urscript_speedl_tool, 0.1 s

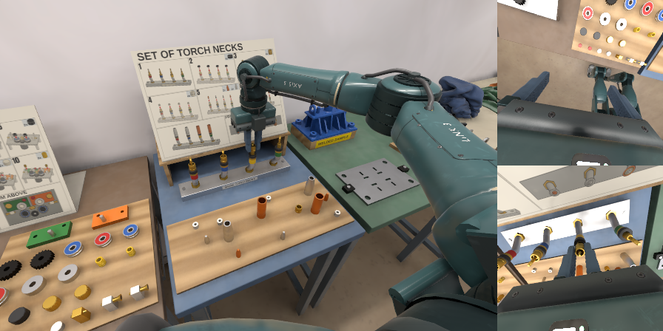R 12 377 521, 0 100 0, 92 0 38, 17. L -448 248 28, 0 100 0, 91 0 41, 110. Base. Head -24 41. Camera 1315, 0 65 76, 100 0 0

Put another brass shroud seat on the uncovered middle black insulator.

speedl(in_tool([0.000, 0.001, 0.037, 0.00, 0.00, 0.00]), a=5) # right
rq_move(233) # right
speedl(in_tool([0.000, 0.000, 0.000, 0.00, 0.00, 0.00]), a=5) # left
rq_move(0) # left
set_base([0.000, 0.000, 0.00])
set_head([0.00, 0.00])
